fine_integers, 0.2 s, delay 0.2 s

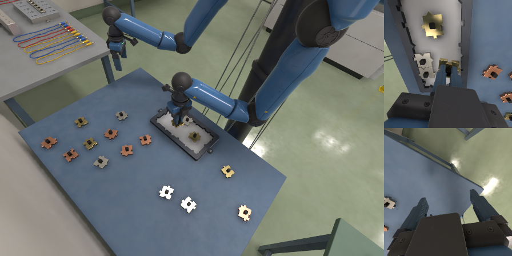R 512 -370 127, -1 0 -100, -44 -90 0, 94. L 359 42 89, 0 0 -100, 98 18 0, 13. Base. Camera 594 519 791, -32 -48 -81, -91 40 12
51243,-36982,12721,-30592,7070,89,9400,35896,4220,8891,20095,24144,-70,1261,0,0,0

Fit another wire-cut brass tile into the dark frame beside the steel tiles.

51237,-36981,12713,-30585,7067,89,9400,35108,-809,6020,16807,26442,-148,0,10,20,3
